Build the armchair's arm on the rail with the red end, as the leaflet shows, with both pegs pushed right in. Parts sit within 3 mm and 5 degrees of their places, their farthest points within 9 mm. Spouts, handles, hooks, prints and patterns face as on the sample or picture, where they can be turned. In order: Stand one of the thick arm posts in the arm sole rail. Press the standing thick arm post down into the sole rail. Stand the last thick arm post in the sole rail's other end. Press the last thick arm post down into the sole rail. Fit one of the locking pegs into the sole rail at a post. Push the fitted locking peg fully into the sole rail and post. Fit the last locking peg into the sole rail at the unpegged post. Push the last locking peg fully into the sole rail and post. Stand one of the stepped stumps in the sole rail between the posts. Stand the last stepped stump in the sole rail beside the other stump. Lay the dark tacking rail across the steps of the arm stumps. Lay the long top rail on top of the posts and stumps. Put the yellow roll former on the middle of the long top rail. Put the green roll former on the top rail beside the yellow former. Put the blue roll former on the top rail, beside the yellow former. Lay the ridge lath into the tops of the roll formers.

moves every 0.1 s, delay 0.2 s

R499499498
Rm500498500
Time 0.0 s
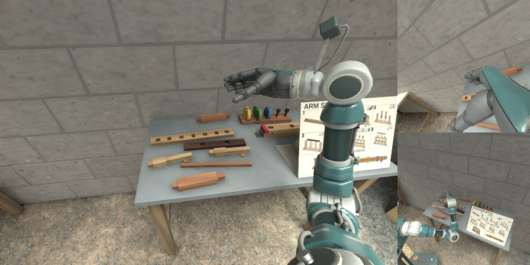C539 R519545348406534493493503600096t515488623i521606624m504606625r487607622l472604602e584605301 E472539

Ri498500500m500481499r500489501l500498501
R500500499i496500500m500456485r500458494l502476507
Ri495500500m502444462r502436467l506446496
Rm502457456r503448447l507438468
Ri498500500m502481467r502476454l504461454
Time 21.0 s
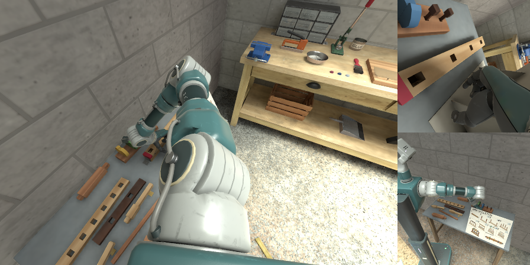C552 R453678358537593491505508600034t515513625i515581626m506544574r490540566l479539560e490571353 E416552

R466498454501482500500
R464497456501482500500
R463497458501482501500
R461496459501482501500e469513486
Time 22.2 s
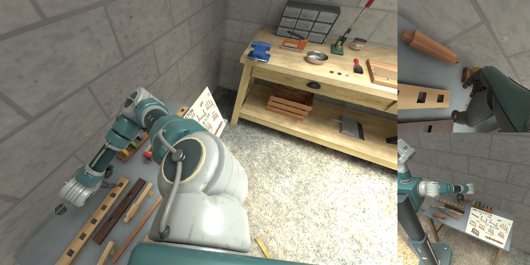C552 R399672313528593523430503571034t515513625i515581626m506544574r490540566l479539560e455584334 E416552

R449497488500482502500e479500482
R450502488500482502500e479503480
R453508489500483502500e481505478
R467516492500485501500
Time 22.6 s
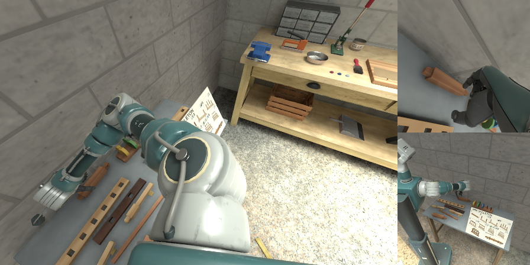C552 R373672307518594530412502547034t515513625i515581626m506544574r490540566l479539560e446584326 E416552

R482519495500489501500
R494514498500494501500
hold
R502500499500500501500
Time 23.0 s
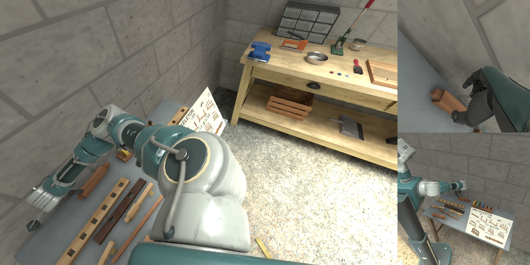C552 R365679306513594532406501535034t515513625i515581626m506544574r490540566l479539560e442587320 E416552

hold
R501502499
R501510499
R502519498
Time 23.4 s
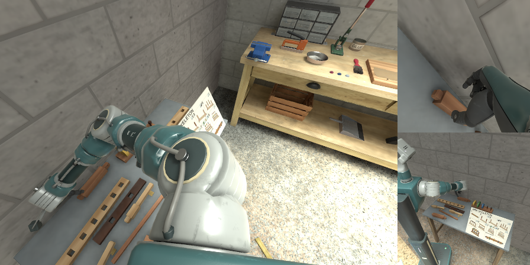C552 R365680306512594532406500535034t515513625i515581626m506544574r490540566l479539560e442588320 E416552

R503524497
R502525498500501501500
R501521499
R501516499
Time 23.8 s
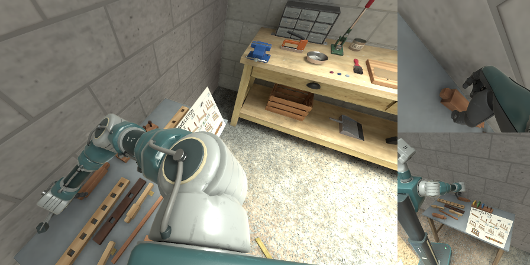C552 R365689305512594532406500535034t515513625i515581626m506544574r490540566l479539560e442594315 E416552

R501508499
hold
hold
hold
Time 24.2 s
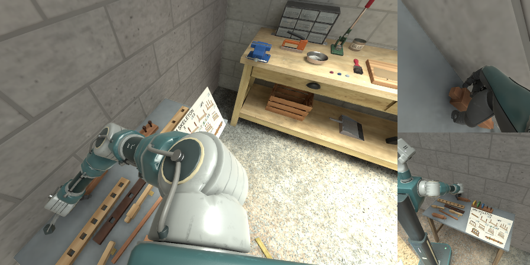C552 R365693305512594532407500535034t515513625i515581626m506544574r490540566l479539560e442597312 E416552

hold
R501498500
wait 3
Rt500505500i500495500
hold
Ri500494500
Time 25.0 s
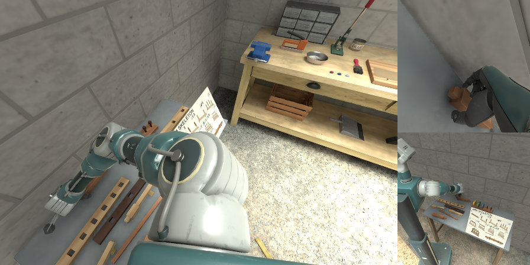C552 R365693305512594532407500536031t515515625i515578626m506544574r490540566l479539560e442596312 E416552

Rt500504500i500493500
Rt500504500i500492499
Rt500504500i500492499
Rt500504500i500492500
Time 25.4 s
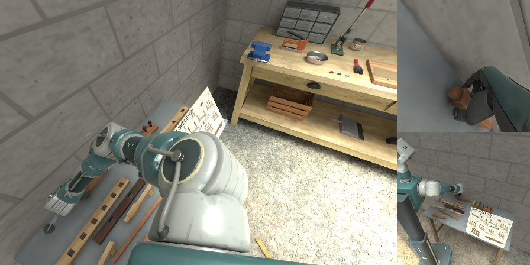C552 R365693305512594532407500535022t515520625i515571626m506544574r490540566l479539560e442596312 E416552

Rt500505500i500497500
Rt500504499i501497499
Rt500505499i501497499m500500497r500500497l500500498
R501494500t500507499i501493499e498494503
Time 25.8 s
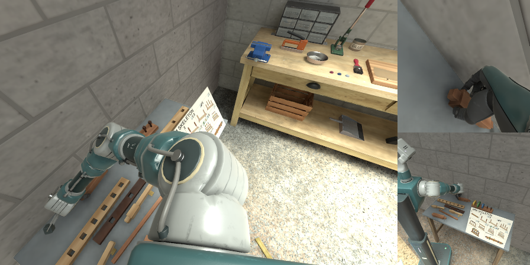C552 R365693305512594532407500535020t515521625i515569626m506544574r490540566l479539560e442596312 E416552

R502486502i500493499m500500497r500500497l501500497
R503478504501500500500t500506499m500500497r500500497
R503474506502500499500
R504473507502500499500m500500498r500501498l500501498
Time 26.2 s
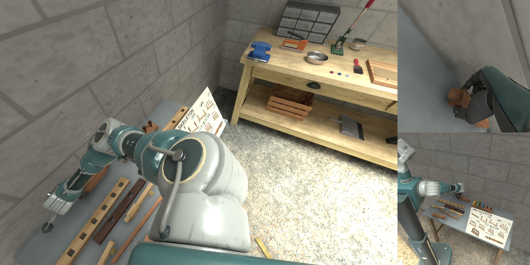C552 R366688307512594532406500535019t515522625i515568626m506544571r490540563l479539557e442592316 E416552

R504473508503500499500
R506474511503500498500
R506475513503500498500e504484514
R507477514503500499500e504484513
